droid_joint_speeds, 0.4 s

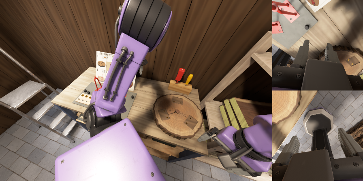R joints 139 27 65 119 104 87 -129, 356 -44 277, 0 0 -100, 0 -100 0, 94. L joints 151 -3 -51 108 48 -69 33, 379 512 251, 1 -1 -100, 97 -22 1, 40. Torso joints 792. Base. Head 58 49. Camera 92 66 665, 35 56 -75, 85 -53 0

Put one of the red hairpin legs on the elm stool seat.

[0.00, 0.00, 0.00, 0.00, 0.00, 0.01, -0.01, 0.00, -0.07, 0.17, -0.49, -0.05, 0.16, -0.15, 0.71, 0.57, -0.003, 0.000, 0.000, 0.000, 0.00, 0.00]
